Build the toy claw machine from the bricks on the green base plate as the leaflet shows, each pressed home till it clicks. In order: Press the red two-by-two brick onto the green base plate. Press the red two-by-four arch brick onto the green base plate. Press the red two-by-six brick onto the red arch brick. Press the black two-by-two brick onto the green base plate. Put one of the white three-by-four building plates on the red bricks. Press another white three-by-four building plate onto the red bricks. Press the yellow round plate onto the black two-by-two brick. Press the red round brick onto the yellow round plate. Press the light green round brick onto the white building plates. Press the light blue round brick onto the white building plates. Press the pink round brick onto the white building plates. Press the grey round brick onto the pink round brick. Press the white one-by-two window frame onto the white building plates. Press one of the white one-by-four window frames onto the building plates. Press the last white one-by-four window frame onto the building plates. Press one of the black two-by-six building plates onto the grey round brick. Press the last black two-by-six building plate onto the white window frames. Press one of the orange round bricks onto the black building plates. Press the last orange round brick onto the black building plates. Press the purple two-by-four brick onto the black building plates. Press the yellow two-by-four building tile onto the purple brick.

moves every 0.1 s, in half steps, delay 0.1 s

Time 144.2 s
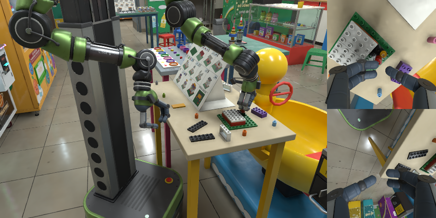C528 R492614437543590496565472571019t500481630i512517631m488517631e405525429 L586624483500600500566500575014t500516630i512486628m488484630e516529520

Li500497503
Li500496504
L500496503i500496505
L496488504t500503499i500493505m500498500
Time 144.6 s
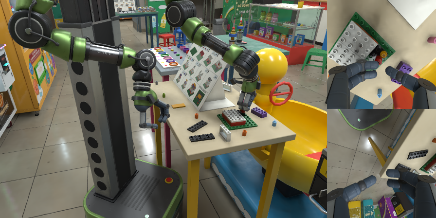C528 R492615437543590496565472571019t500481630i512517631m488517631e405525429 L586624483500600500566500575014t500516630i512486628m488484630e517529520

L483486503t500503500i500492505
L470490502t500502500m500498500
L473492502i500499500
Li500502498
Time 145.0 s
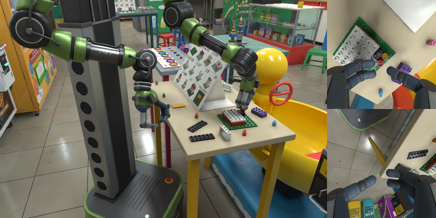C528 R493614437542590496565473571019t500481630i512517631m488517631e405525429 L583622483500600500566500575021t500519630i512479633m488482631e513530522

L494498500i500503498
hold
hold
hold
